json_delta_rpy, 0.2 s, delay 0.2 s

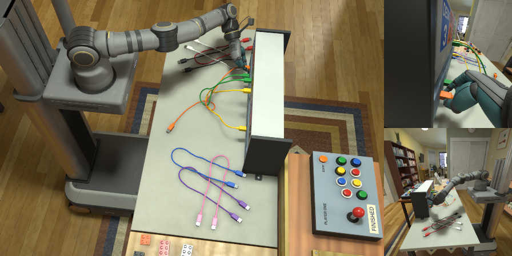R 590 187 91, 59 -12 -80, -20 -98 0, 1, tips 3 33 101, 13 55 107, 5 38 52. Base. Camera 490 -824 1262, -6 51 -86, 99 12 0

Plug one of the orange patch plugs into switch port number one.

{"arm": {"position": {"x": -5.0, "y": 1.3, "z": 6.9}, "grip": 0.13, "thumb": {"thumb_x": 3.0, "thumb_y": -7.6, "thumb_z": 1.0}, "index": {"index_x": -0.1, "index_y": 5.1, "index_z": -0.9}}}
